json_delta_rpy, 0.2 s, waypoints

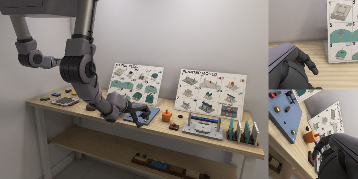R 276 -349 61, 12 -57 -82, 95 -18 26, 31, tips 16 16 110, 24 80 114, 5 43 74, -11 40 66, -27 38 59. L 531 207 135, 6 -51 -86, -97 -24 8, 15, tips 15 -25 125, 22 -67 125, 5 -43 74, -11 -40 66, -27 -37 59. Base. Camera -583 -650 511, 88 38 -28, 40 -92 2

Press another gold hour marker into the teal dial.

{"right": {"position": {"x": 13.7, "y": 6.0, "z": -3.9}, "rotation": {"roll": 6.0, "pitch": -0.8, "yaw": -5.0}, "grip": 0.19, "thumb": {"thumb_x": 0.0, "thumb_y": 10.0, "thumb_z": -2.0}, "index": {"index_x": -1.0, "index_y": -9.0, "index_z": -5.0}, "middle": {"middle_x": 0.0, "middle_y": 0.2, "middle_z": 0.0}, "ring": {"ring_x": 0.0, "ring_y": 0.0, "ring_z": -0.1}, "little": {"little_x": 0.0, "little_y": 0.0, "little_z": 0.1}}, "left": {"position": {"x": -0.1, "y": 0.1, "z": 0.0}, "thumb": {"thumb_x": -0.6, "thumb_y": -0.6, "thumb_z": -0.8}, "index": {"index_x": -0.2, "index_y": 0.1, "index_z": 0.1}, "middle": {"middle_x": 0.0, "middle_y": -0.3, "middle_z": -0.7}, "ring": {"ring_x": -0.1, "ring_y": -0.2, "ring_z": 0.0}, "little": {"little_x": -0.2, "little_y": -0.4, "little_z": 0.7}}, "base": {"forward": 0.1, "left": 0.0, "turn_left": 0.0}}
